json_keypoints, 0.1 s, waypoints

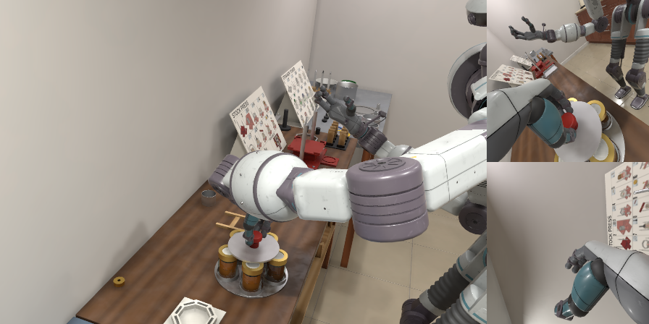R 497 -283 388, 24 66 71, 94 -35 1, 80, tips 21 7 153, 33 108 155, 9 108 155. L 581 284 134, 1 -1 -100, 21 98 -1, 32, tips 20 -32 153, 34 -84 155, 9 -85 155. Base. Camera 307 1305 862, 27 -86 -43, -94 -33 7
{"right": {"points": [468.3, -362.2, 303.2, 450.4, -264.9, 387.7, 544.3, -300.2, 388.6], "thumb": [21.4, 7.4, 153.5], "index": [33.5, 108.2, 154.8], "middle": [9.2, 108.3, 154.6]}, "left": {"points": [580.4, 284.5, 253.6, 587.0, 309.1, 133.4, 575.9, 258.0, 133.7], "thumb": [20.1, -32.2, 153.2], "index": [33.6, -84.3, 154.6], "middle": [8.6, -85.4, 154.7]}, "base": [0.0, 0.0, 0.000]}

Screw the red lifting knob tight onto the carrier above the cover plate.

{"right": {"points": [468.1, -362.8, 303.7, 449.6, -265.4, 388.2, 544.4, -300.4, 388.7], "thumb": [20.9, 7.2, 153.5], "index": [33.9, 107.7, 154.5], "middle": [9.1, 108.8, 154.5]}, "left": {"points": [581.1, 283.4, 253.6, 592.1, 299.4, 133.6, 570.1, 267.7, 133.6], "thumb": [22.2, -45.3, 149.7], "index": [32.8, -78.2, 153.1], "middle": [8.7, -78.6, 152.6]}, "base": [0.0, -0.2, -0.001]}
